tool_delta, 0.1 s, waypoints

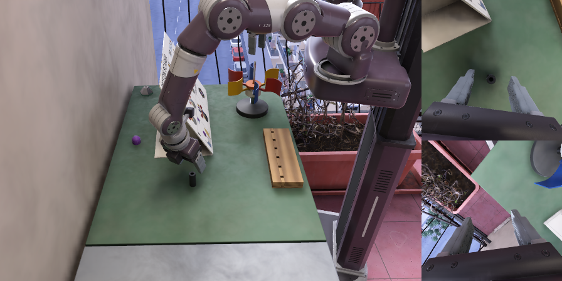R 181 620 1429, 0 100 -1, -57 -1 -82, 70. L -65 694 802, 21 92 34, 84 1 -54, 63. Base. Camera 781, -1 61 79, 100 1 0

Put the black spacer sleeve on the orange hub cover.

R500500500 L496501511500501501475 B500500500
